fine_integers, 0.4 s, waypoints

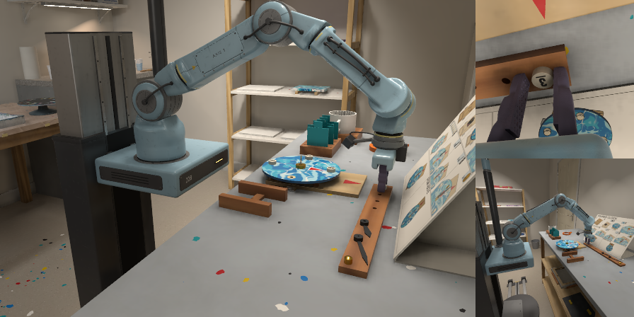R 696 4 25, 0 0 -100, 1 100 0, 27. Base. Camera 766 -926 364, -42 86 -30, 90 43 -1
69646,414,2453,87,31415,-14,2724,0,0,0

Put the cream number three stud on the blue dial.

69638,403,2471,89,31412,-21,24,4,-41,0
